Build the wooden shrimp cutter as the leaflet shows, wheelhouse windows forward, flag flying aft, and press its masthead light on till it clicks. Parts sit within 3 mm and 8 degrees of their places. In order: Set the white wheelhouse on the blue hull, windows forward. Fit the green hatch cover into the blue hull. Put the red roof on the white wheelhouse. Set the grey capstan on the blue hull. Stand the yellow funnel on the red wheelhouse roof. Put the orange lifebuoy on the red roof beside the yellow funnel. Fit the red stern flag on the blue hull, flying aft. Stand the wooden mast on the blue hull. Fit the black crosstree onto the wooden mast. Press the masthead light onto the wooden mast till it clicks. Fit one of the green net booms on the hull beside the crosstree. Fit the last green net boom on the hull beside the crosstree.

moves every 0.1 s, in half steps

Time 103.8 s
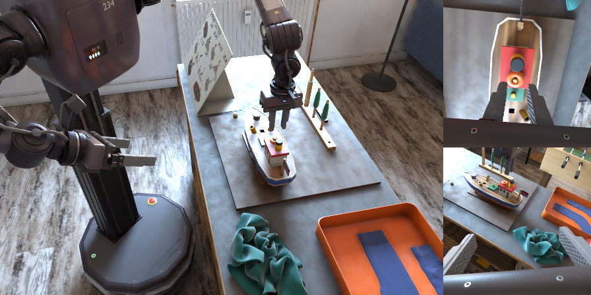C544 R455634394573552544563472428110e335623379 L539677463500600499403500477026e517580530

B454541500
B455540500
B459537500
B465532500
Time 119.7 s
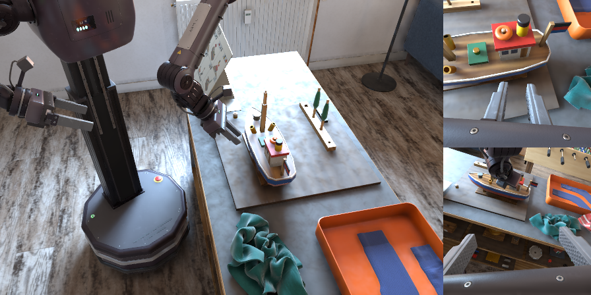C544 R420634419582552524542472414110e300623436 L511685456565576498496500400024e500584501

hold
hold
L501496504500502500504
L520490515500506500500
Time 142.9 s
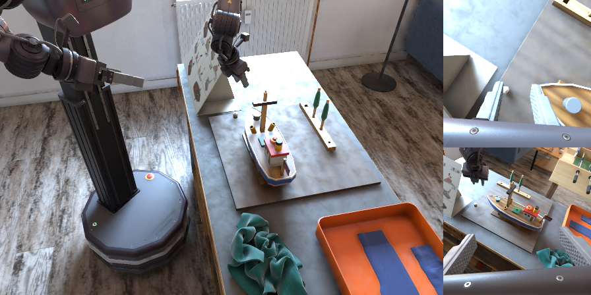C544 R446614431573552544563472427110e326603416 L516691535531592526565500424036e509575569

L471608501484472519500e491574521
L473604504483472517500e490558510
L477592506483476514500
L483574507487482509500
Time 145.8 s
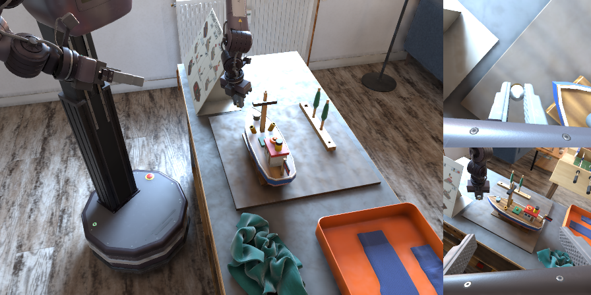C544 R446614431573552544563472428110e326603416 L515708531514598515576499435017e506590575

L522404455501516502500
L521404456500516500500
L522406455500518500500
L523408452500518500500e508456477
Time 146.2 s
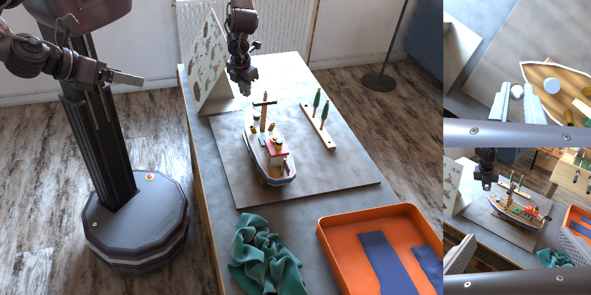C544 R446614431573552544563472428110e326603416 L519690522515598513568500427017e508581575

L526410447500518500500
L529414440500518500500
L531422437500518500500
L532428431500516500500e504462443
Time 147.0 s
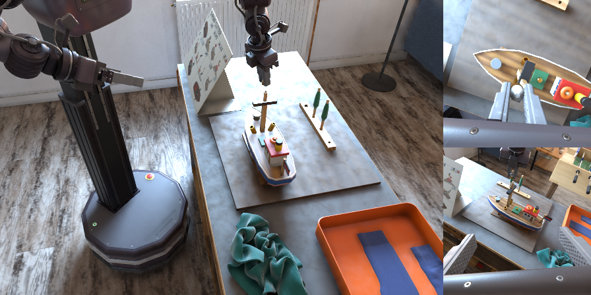C544 R446614431573552544563472427110e326603416 L533660494518598509548500412017e509564556

L510506483500506500500
L504518495
L501514502
hold
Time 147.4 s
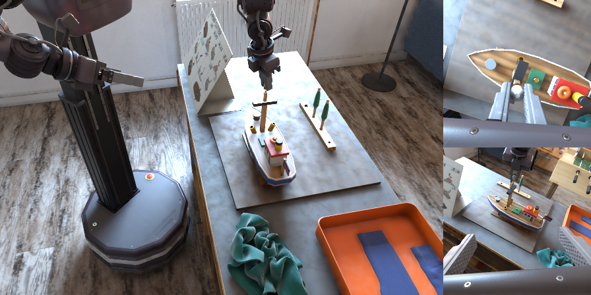C544 R446614431573552544563472428110e326603416 L534663493518598509546500411017e509566553

hold
hold
L497500502
L497502502
L498504501
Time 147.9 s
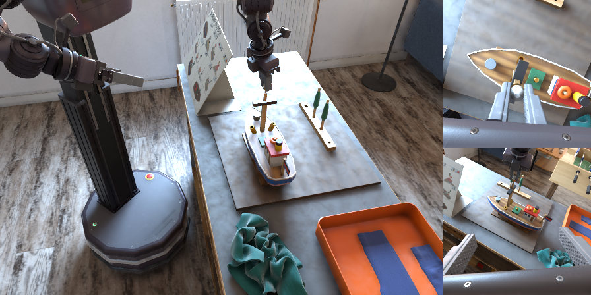C544 R446614431573552544563472428110e326603416 L534663493518598509546500411017e509566553

L498506501
L500508503
L500508503
L498508504
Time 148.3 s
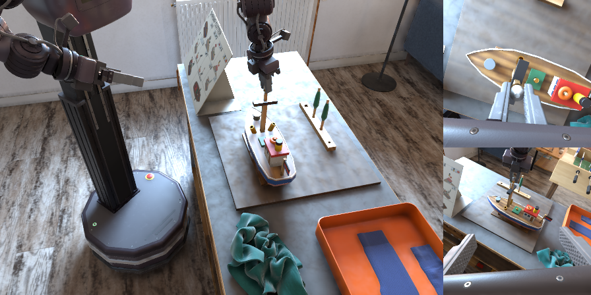C544 R446614431573552544563472428110e326603416 L534665492518598509546499411017e509567553

L498510504
L498514504
L501516504
L499518506
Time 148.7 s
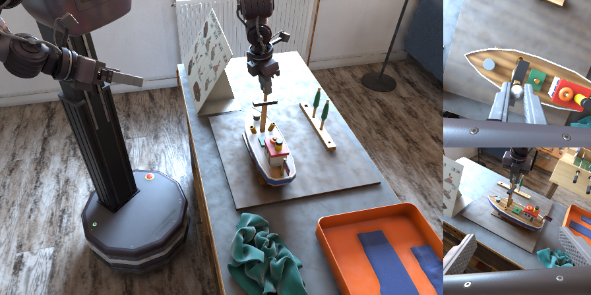C544 R446614431573552544563472428110e326603416 L534667492518598509546499411017e509568552

L499514506
L498514504
hold
L499514506
hold
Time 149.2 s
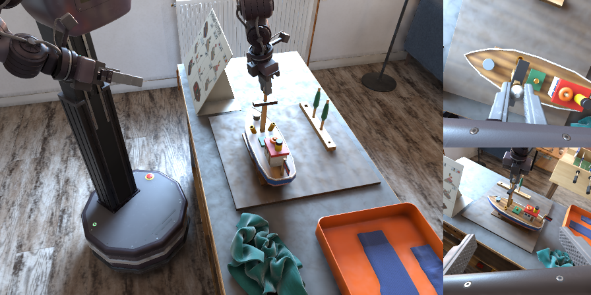C544 R446614431573552544563472428110e326603416 L534667492519598509546499411017e509568552

hold
L499508506
L497502507
L497496507
L498492504
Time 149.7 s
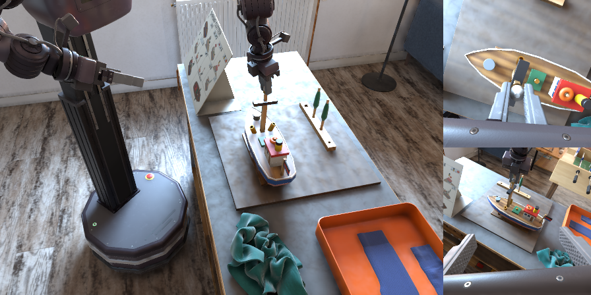C544 R446614431573552544563472428110e326603416 L534667493518598509546500411017e509568552

L497492502
hold
hold
hold
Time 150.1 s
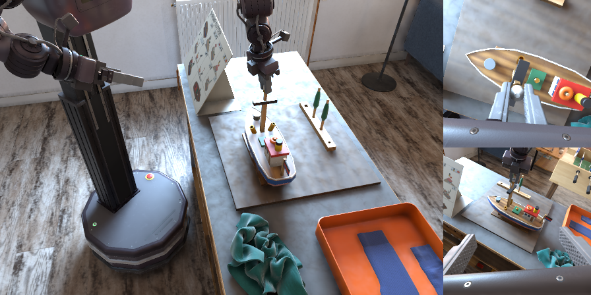C544 R446614431573552544563472428110e326603416 L534666493518598509546500411017e509568553

L500498503
L500500503
L500504503
L500506503502500499511
hold
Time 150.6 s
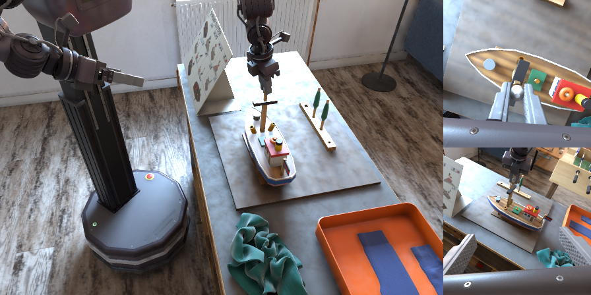C544 R446614431573552544563472428110e326603416 L534667493518598509546500411017e509568552

hold
hold
hold
hold
L498486504
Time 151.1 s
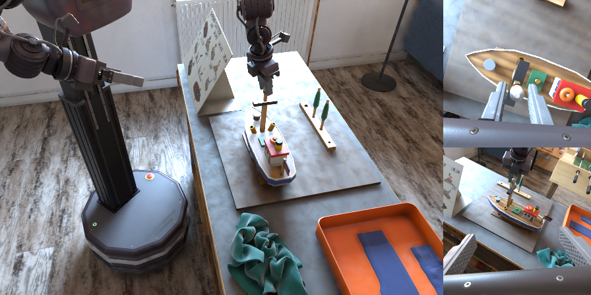C544 R446614431573552544563472428110e326603416 L534667493518598510546500411028e509568552

L498474504
L498466501
L498466501
L500470503e498480497
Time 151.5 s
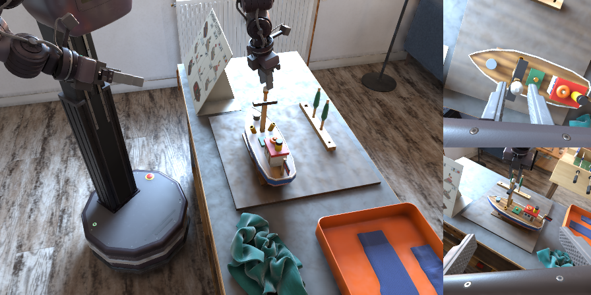C544 R446614431573552544563472428110e326603416 L534660492519598510546500411028e509565553

L498480504e498482497
L500488503e498486497
hold
hold
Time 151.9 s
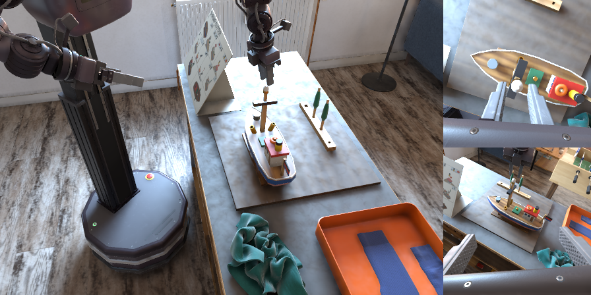C544 R446614431573552544563472427110e326603416 L534657493518598510546500411028e509562553

hold
L515506514502506496511
L534514525503514490500
L551522535505520487500
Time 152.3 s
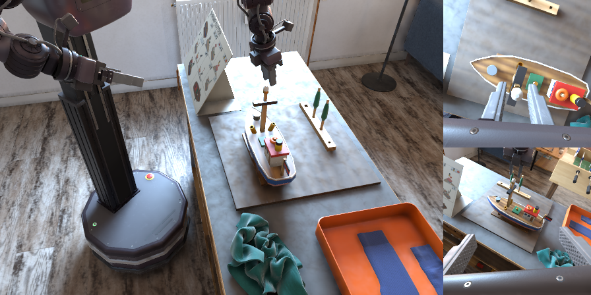C544 R446614431573552544563472427110e326603416 L537659495522597510542500409028e509562554

L563528541506524481500
L566534542505528479500
L564538538505528479500
L563542534505528479500e503530522
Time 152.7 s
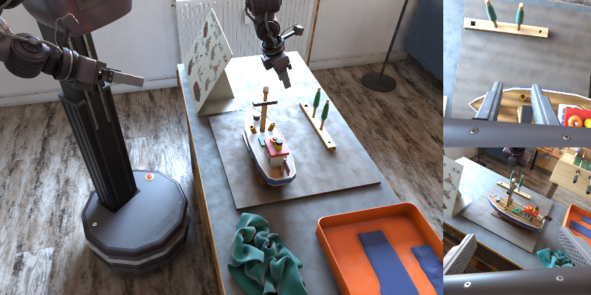C544 R446614431573552544563472428110e326603416 L552667503537592508523500403039e509565559

L561544531502528479500e503536529
L558546527501528477500e501540533
L557550526499528478500e499546537
L556552524499528478500e496548532
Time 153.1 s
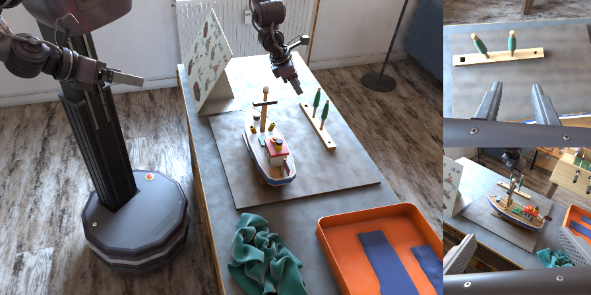C544 R446614431573552544563472427110e326603416 L565677509553585501501500400039e510573567

L556550524499528478500e495544531
L555548523497526478500e492546527
L552548522495526479500e490548527
L546542517496522483500e491544511
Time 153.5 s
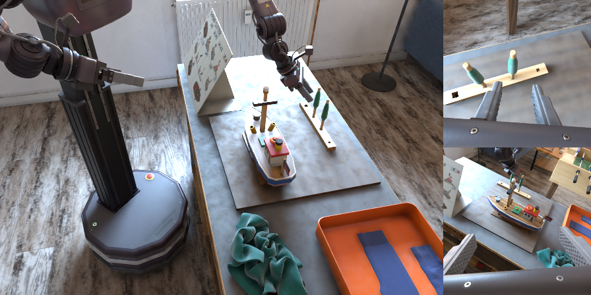C544 R446614431573552544563472428110e326603416 L577689514564576488481501402039e508583573

L540534511495518486500e493538497
L528526502496514491500e494534492
L519520499e495528489
L509508499
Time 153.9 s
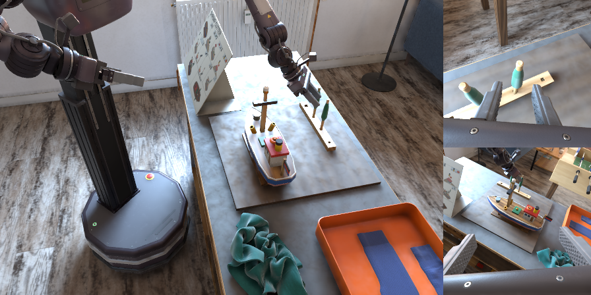C544 R446614431573552544563472428110e326603416 L585695515568571481472500404039e507590573

L500502500499502498500
hold
hold
hold
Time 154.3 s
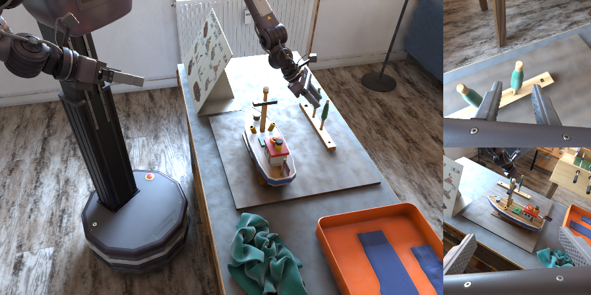C544 R446614431573552544563472428110e326603416 L585696515568570480471500404039e507591573

hold
L497498500
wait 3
L512510496
L526524492
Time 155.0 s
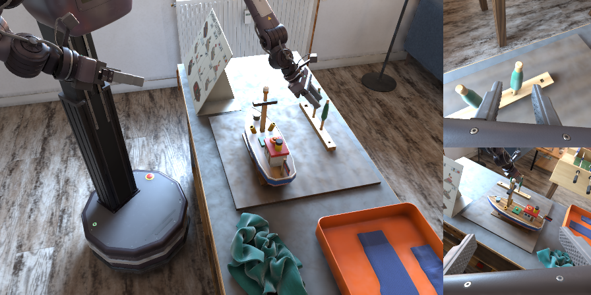C544 R446614432573552544563472428110e326603416 L586696515568570480471500404039e506592571

L529532489
L530530491500500500461
L523522494
L512512496
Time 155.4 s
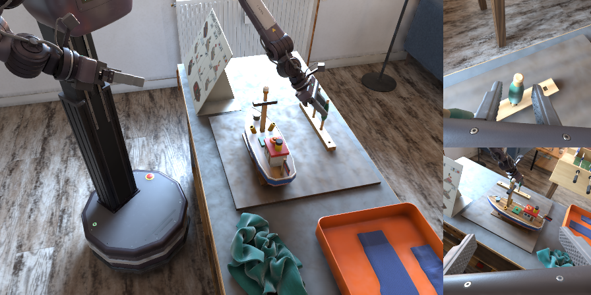C544 R446614431573552544563472427110e326603416 L593703512568571480471500404039e505599562

L503504500
hold
hold
hold
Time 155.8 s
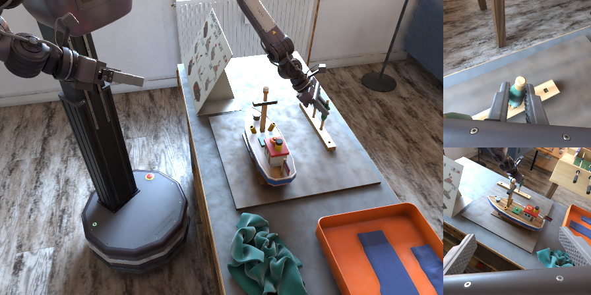C544 R446614431573552544563472428110e326603416 L594704512568571480471500404019e504601561

hold
hold
L497486502
L497472502
L498460501
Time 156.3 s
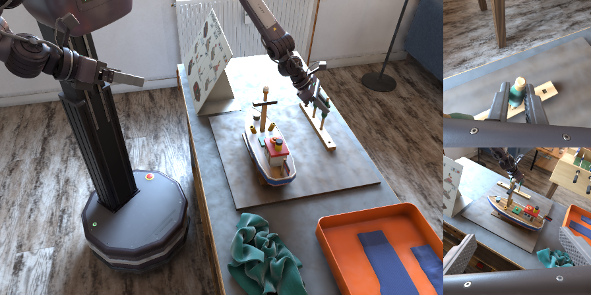C544 R446614431573552544563472428110e326603416 L593701512568571480471500404019e505598562

L500458503
L498460501
L498468501
L498482501
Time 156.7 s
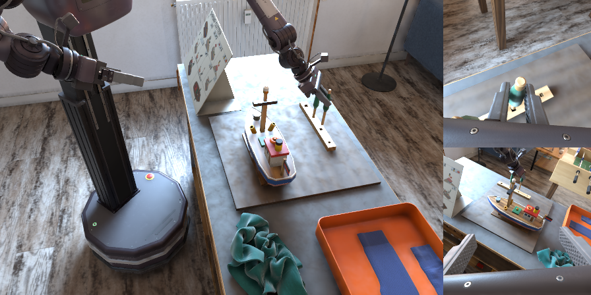C544 R446614431573552544563472428110e326603416 L593693512568571480471500404019e507592567

hold
hold
L488492496496508501500
L476484490492518503500
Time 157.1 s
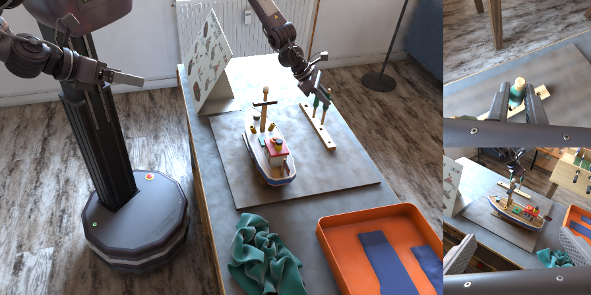C544 R446614431573552544563472428110e326603416 L592692511566571476467498406019e507591569

L465478485491528504500
L459474480489532505500
L455474478489536505500
L455474478487536506500
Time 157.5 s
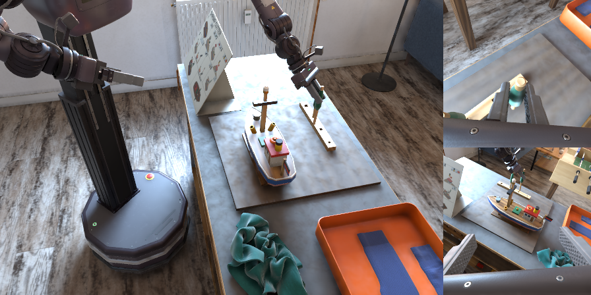C544 R446614432573552544563472428110e326603416 L583687507555570455445490417019e507586578

L455474478489536508500
L455472478490536507500
L452474480491536509500
L452474480491536511500
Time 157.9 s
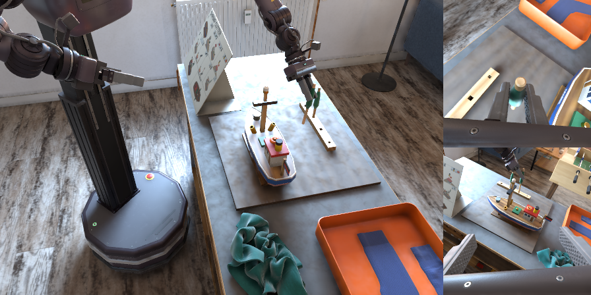C544 R446614431573552544563472428110e326603416 L573682502536569437426480436019e506583583

L453472482491536511500
L453472482492536510500
L451472483494536512500
L452474485494536512500e501500494
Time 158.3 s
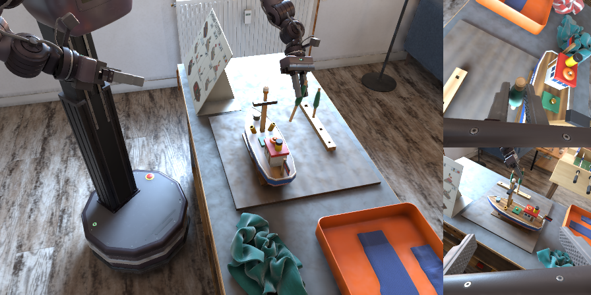C544 R446614432573552544563472428110e326603416 L563676498511567427414470459019e506580585

L455478485495532511500e503506490
L460486489497528510500
L467492491497522507500
L473502492499514506500
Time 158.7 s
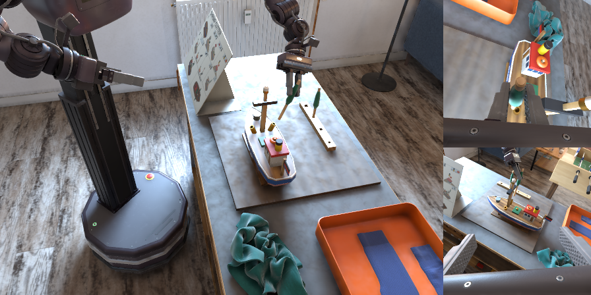C544 R446614431573552544563472428110e326603416 L556674495494566425410464476019e506581583

L479512495500508503500
L484518499
L490512500
hold
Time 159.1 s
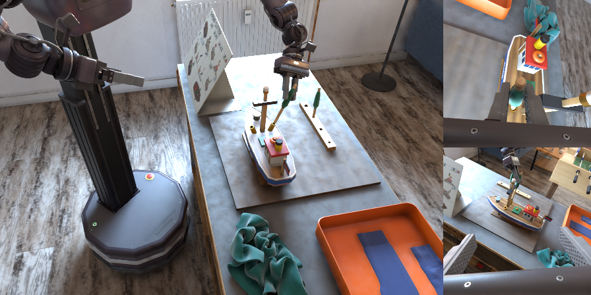C544 R446614431573552544563472428110e326603416 L553677494490565425410463480019e506582582

hold
L498498501
hold
L498500501501500502500
hold
L497502500501502502500
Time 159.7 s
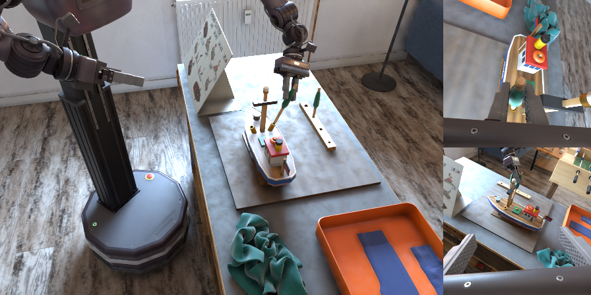C544 R446614431573552544563472428110e326603416 L553677494490566425410462479019e506582581

L496504501
L493508500
L493512500
L490518500
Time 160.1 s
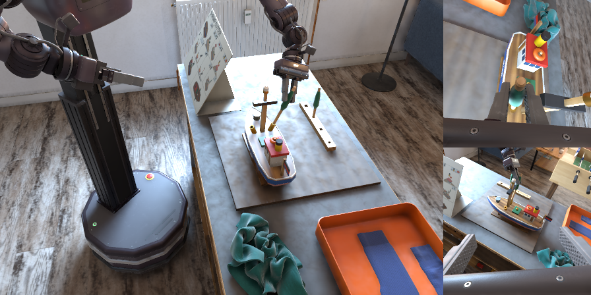C544 R446614431573552544563472428110e326603416 L553679494489566426410462480019e506584580

L487524499
L489522498
L492514499
L496504501
